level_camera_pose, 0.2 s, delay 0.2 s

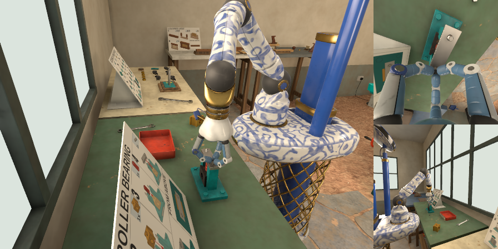R 88 398 536, 1 100 -1, 100 -1 5, 8, tips 0 -12 131, 11 5 131, -10 6 132. Base. Camera 508, 1 46 89, 100 -2 0
R522599384501600499600499505008t500500500i500500500m500500500 B500500500

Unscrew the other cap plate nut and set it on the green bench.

R522599384501600500572499570000t500503498i495497497m505496496
